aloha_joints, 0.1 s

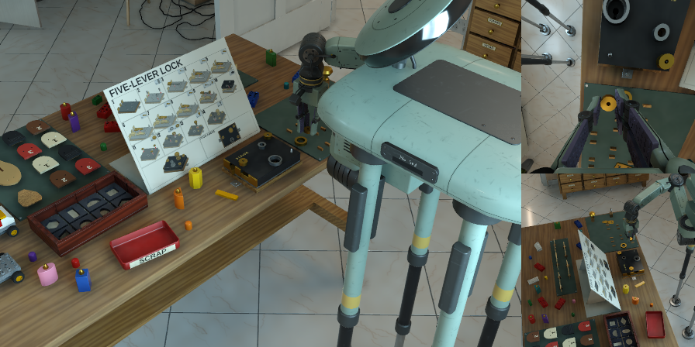R joints 99 108 -74 131 -66 90 -62, 524 -162 891, 0 0 -100, 99 12 0, 23. Torso joints 582. Base. Camera -488 1015 1960, 56 -54 -63, -70 -71 0
[1.721, 1.891, -1.286, 2.281, -1.148, 1.566, -1.082, 0.19, 0.582, 0.000, 0.000, 0.000]

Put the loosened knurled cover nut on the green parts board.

[1.750, 1.901, -1.309, 2.259, -1.156, 1.554, -0.694, 0.11, 0.580, 0.000, 0.000, 0.000]
